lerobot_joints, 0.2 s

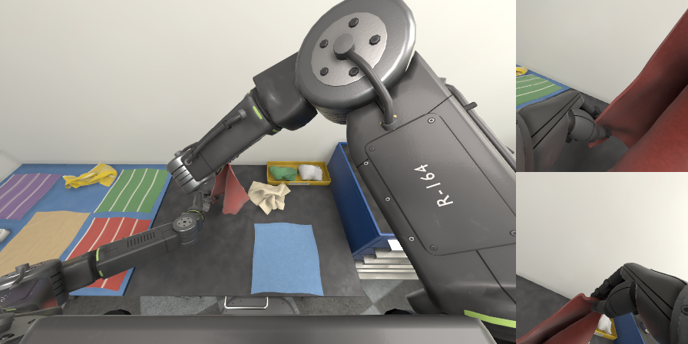R joints 121 -17 -125 97 68 -82 135, 499 97 1143, 36 -11 -93, 89 -27 37, 0, tips 13 30 105, 22 40 105, 6 40 105, -9 36 47, -18 35 43. L joints 22 52 -68 111 150 51 -24, 499 170 939, 57 -59 -57, -74 -67 -6, 0, tips 12 -33 106, 20 -43 106, 4 -43 106, -8 -34 48, -18 -35 43. Torso joints 862. Base. Head 0 50. Camera 131 2 1527, 64 0 -77, 0 -100 0
{"right_j1.pos": 121.1, "right_j2.pos": -16.9, "right_j3.pos": -124.9, "right_j4.pos": 97.5, "right_j5.pos": 68.3, "right_j6.pos": -81.7, "right_j7.pos": 134.7, "right_grip.pos": 0, "right_thumb_x.pos": 13.1, "right_thumb_y.pos": 30.1, "right_thumb_z.pos": 105.2, "right_index_x.pos": 21.6, "right_index_y.pos": 39.9, "right_index_z.pos": 104.8, "right_middle_x.pos": 6.5, "right_middle_y.pos": 39.8, "right_middle_z.pos": 105.4, "right_ring_x.pos": -8.6, "right_ring_y.pos": 36.1, "right_ring_z.pos": 47.3, "right_little_x.pos": -18.3, "right_little_y.pos": 35.1, "right_little_z.pos": 42.7, "left_j1.pos": 22.5, "left_j2.pos": 51.7, "left_j3.pos": -67.8, "left_j4.pos": 110.9, "left_j5.pos": 149.9, "left_j6.pos": 51.0, "left_j7.pos": -23.9, "left_grip.pos": 0, "left_thumb_x.pos": 11.7, "left_thumb_y.pos": -32.7, "left_thumb_z.pos": 105.5, "left_index_x.pos": 19.7, "left_index_y.pos": -42.6, "left_index_z.pos": 105.7, "left_middle_x.pos": 3.6, "left_middle_y.pos": -42.9, "left_middle_z.pos": 106.0, "left_ring_x.pos": -7.8, "left_ring_y.pos": -34.2, "left_ring_z.pos": 47.9, "left_little_x.pos": -18.0, "left_little_y.pos": -34.6, "left_little_z.pos": 43.2, "t1.pos": 861.6, "forward.pos": 0.0, "left.pos": 0.0, "turn_left.pos": 0.0, "pan.pos": -0.1, "tilt.pos": 50.1}

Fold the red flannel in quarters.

{"right_j1.pos": 121.1, "right_j2.pos": -16.9, "right_j3.pos": -124.9, "right_j4.pos": 97.5, "right_j5.pos": 68.3, "right_j6.pos": -81.7, "right_j7.pos": 134.7, "right_grip.pos": 0, "right_thumb_x.pos": 14.4, "right_thumb_y.pos": 49.5, "right_thumb_z.pos": 97.8, "right_index_x.pos": 16.8, "right_index_y.pos": 30.9, "right_index_z.pos": 100.5, "right_middle_x.pos": 3.9, "right_middle_y.pos": 32.0, "right_middle_z.pos": 100.5, "right_ring_x.pos": -8.7, "right_ring_y.pos": 36.3, "right_ring_z.pos": 47.2, "right_little_x.pos": -18.0, "right_little_y.pos": 35.1, "right_little_z.pos": 42.6, "left_j1.pos": 22.3, "left_j2.pos": 54.4, "left_j3.pos": -67.5, "left_j4.pos": 111.2, "left_j5.pos": 148.7, "left_j6.pos": 47.6, "left_j7.pos": -22.8, "left_grip.pos": 0, "left_thumb_x.pos": 14.4, "left_thumb_y.pos": -53.1, "left_thumb_z.pos": 97.9, "left_index_x.pos": 17.0, "left_index_y.pos": -32.5, "left_index_z.pos": 101.6, "left_middle_x.pos": 3.9, "left_middle_y.pos": -34.2, "left_middle_z.pos": 101.1, "left_ring_x.pos": -8.8, "left_ring_y.pos": -35.1, "left_ring_z.pos": 47.0, "left_little_x.pos": -17.7, "left_little_y.pos": -34.7, "left_little_z.pos": 43.2, "t1.pos": 861.5, "forward.pos": 0.1, "left.pos": 0.0, "turn_left.pos": 0.0, "pan.pos": 0.0, "tilt.pos": 50.1}
